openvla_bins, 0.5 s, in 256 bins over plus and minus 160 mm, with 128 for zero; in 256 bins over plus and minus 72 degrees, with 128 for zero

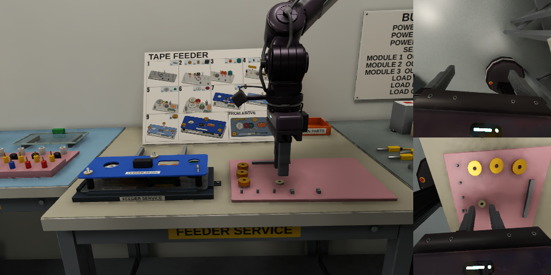R 154 59 637, 4 95 31, 2 -31 95, 28. L -422 73 307, 4 95 31, 65 -26 71, 110. Base. Camera 307, -4 -95 -31

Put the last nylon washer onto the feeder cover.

127 135 129 128 128 128 64 128 128 128 128 128 128 255 128 128 128
